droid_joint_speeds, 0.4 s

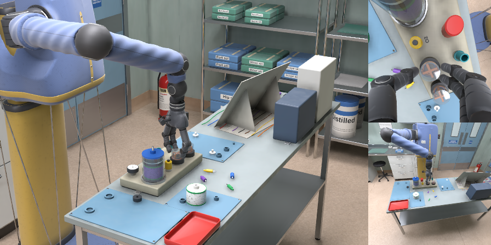R joints 99 24 -115 110 -68 0 20, 676 -53 58, 0 0 -100, -90 43 0, 50, tips 0 -37 177, 15 36 178, -15 36 178. Torso joints 802. Base. Camera 1767 -1875 1052, -46 80 -38, 87 50 0

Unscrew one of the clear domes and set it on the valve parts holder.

[-0.12, 0.05, 0.17, -0.01, -0.14, -0.07, 1.78, 0.67, 0.000, 0.000, 0.000, 0.000, 0.000, 0.000, 0.000, 0.000, 0.000, 0.000, 0.000, 0.000, 0.000]
